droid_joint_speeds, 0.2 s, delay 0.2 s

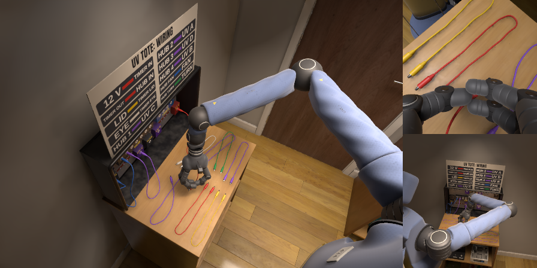R joints 90 31 -108 101 -66 18 101, 671 -48 59, -29 24 -93, 52 85 6, 0, tips 0 -9 158, 15 3 159, -15 7 160. Torso joints 782. Base. Camera 311 341 1132, 41 -45 -79, -68 -73 7

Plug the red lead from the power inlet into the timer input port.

[0.21, 0.22, 0.11, 0.22, -0.04, -0.37, 0.63, 1.00, 0.000, -0.020, 0.010, 0.000, 0.014, 0.009, 0.000, 0.020, 0.010, 0.001, 0.000, 0.000, 0.00]
